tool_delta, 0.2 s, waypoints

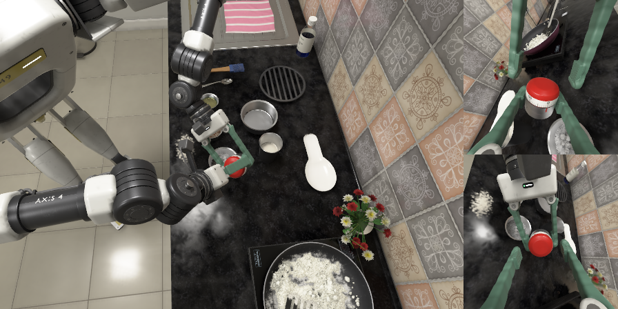R 10 688 304, 42 72 56, 77 -61 21, 87. L 36 733 337, 58 51 -63, -77 61 -21, 58. Camera 1761, 2 89 45, 100 -2 0

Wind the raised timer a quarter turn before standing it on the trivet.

R500500515500500500500 L500500500500500500491
